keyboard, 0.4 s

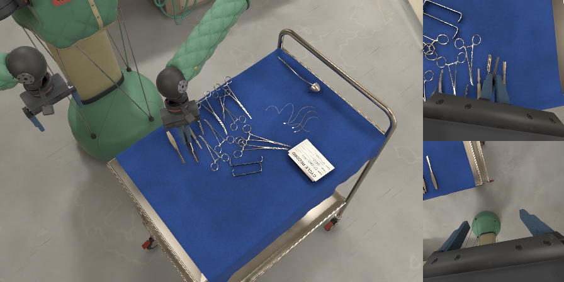R -471 932 637, 0 100 0, -79 0 -62, 110. L -140 1107 650, 10 94 -32, -96 0 -28, 7. Camera 2029, -5 86 50, 100 5 0

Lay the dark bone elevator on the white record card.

L> d12 r4 s3 x7
